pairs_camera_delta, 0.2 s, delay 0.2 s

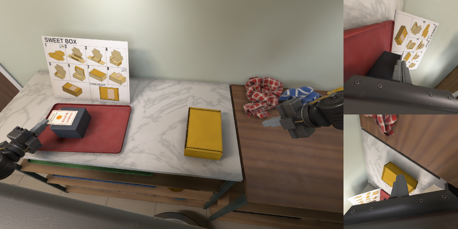R 338 31 590, -35 20 92, 44 90 -3, 0. L -539 35 712, 30 -70 65, 3 -68 -73, 0. Base. Head 11 53. Camera 670, 0 -60 -80

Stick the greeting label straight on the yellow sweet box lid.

R: position x=+0 y=+0 z=+0 grip=+1 | L: position x=+0 y=-16 z=-21 rotation rx=-0.3 ry=+0.0 rz=+0.1 grip=-1 | base forward=+0 left=+0 turn_left=+0.0
